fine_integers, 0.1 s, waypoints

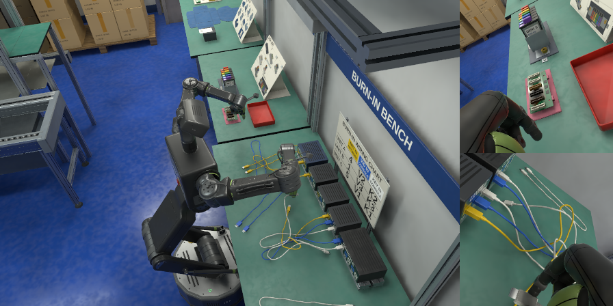R 428 -214 126, 1 -1 -100, -36 -93 1, 3, tips 16 34 124, 17 59 125, 7 45 63, -10 43 56, -22 42 50. L 430 402 171, 17 1 -99, 0 -100 -1, 11, tips 15 -28 125, 15 -66 125, 6 -43 74, -10 -40 66, -21 -39 60. Base. Camera -151 -1141 1498, 21 68 -70, 93 -37 -8
42837,-21414,12573,30813,-5675,193,340,1592,3361,12373,1672,5933,12485,684,4471,6308,-971,4311,5615,-2176,4170,5048,42992,40180,17139,-31210,-56,-2629,1127,1494,-2828,12466,1548,-6593,12518,627,-4315,7384,-969,-4038,6596,-2103,-3945,5950,0,0,0

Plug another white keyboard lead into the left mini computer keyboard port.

43209,-20486,12073,30835,-5692,190,0,1874,4688,11959,1756,4677,12058,683,4472,6298,-991,4249,5601,-2104,4095,5110,42992,40180,17139,-31212,-53,-2634,1121,1514,-2755,12370,1538,-6563,12511,617,-4325,7355,-970,-4051,6515,-2118,-3941,5929,-10,77,-5
